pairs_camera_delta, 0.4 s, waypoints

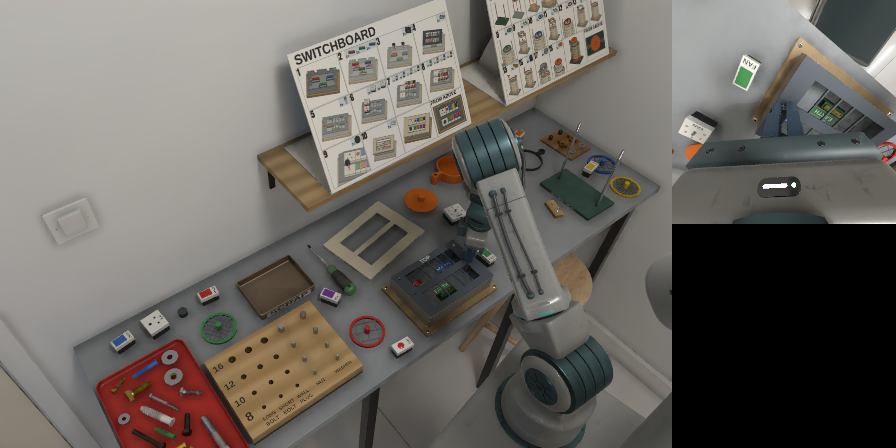R 336 79 1432, -2 68 74, -28 70 -65, 7. Base. Camera 1182, 0 -68 -74

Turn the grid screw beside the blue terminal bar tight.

position x=+1 y=+2 z=+1 rotation rx=-0.8 ry=+31.4 rz=+33.5 grip=-7 | base forward=+0 left=+0 turn_left=+0.0
